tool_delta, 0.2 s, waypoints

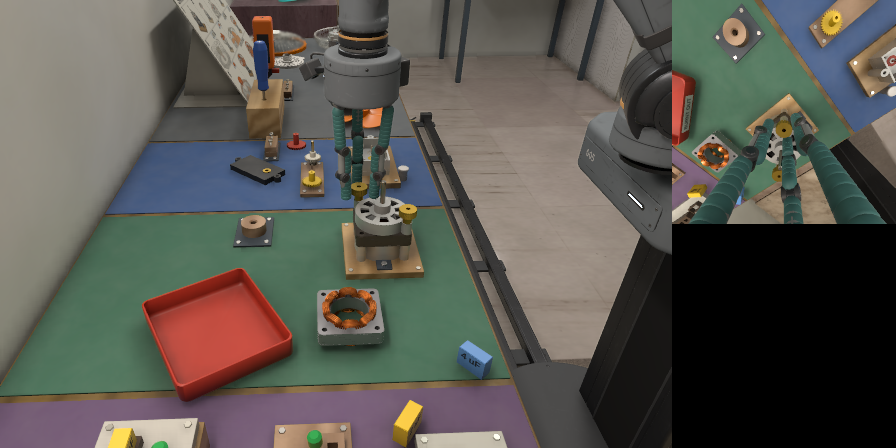R 33 389 677, 0 100 0, -9 0 100, 32. Base. Camera 489, 0 56 83, 100 1 0

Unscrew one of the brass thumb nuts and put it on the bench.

R500500500500500550500
